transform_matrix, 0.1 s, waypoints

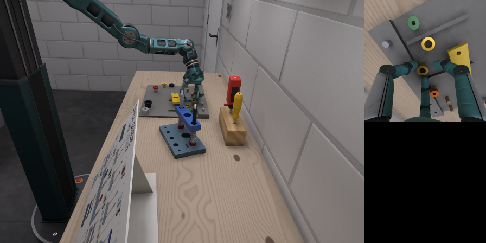R 616 69 45, 0 0 -100, -58 82 0, 39, tips 0 -28 152, 24 14 153, -24 14 152. Base. Camera 499 -1008 547, 6 86 -51, 100 -4 4
matrix: -0.818 -0.576 -0.002 0.616 -0.576 0.818 0.002 0.069 0.001 0.002 -1.000 0.045; gripper: 0.039; thumb: 0.000 -0.028 0.152; index: 0.024 0.014 0.153; middle: -0.024 0.014 0.152
base: 0.000 0.000 0.000

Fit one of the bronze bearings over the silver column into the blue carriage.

matrix: -0.817 -0.577 -0.003 0.616 -0.577 0.817 -0.004 0.069 0.004 -0.001 -1.000 0.037; index: 0.024 0.013 0.152
